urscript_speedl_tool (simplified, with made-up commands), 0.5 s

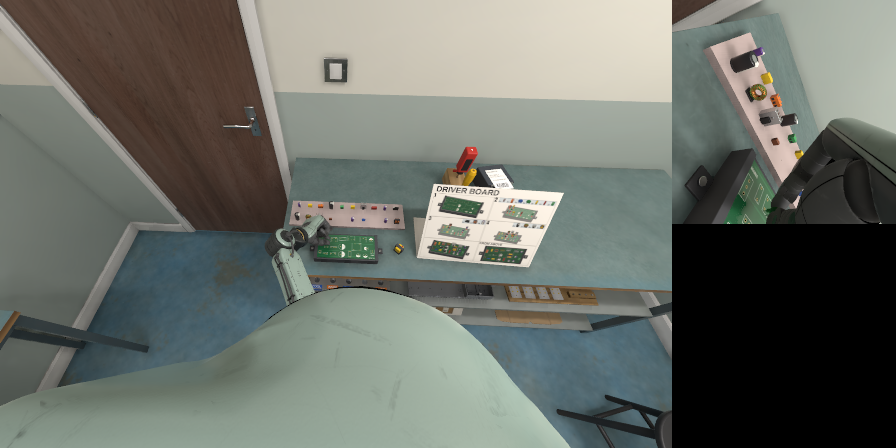R -35 871 486, 57 82 -1, 10 -5 99, 0, tips 20 47 149, 22 66 151, 8 54 76, -14 51 67. Base. Camera 936, 0 84 54, 100 0 0

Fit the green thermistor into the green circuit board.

speedl(in_tool([0.015, -0.024, 0.008, 0.00, 0.00, 0.01]), a=5)
rq_move(255)
set_thumb([0.000, 0.000, 0.000])
set_index([0.000, 0.000, 0.000])
set_middle([0.000, 0.000, 0.000])
set_ring([0.000, 0.000, 0.000])
set_base([0.000, 0.000, 0.000])
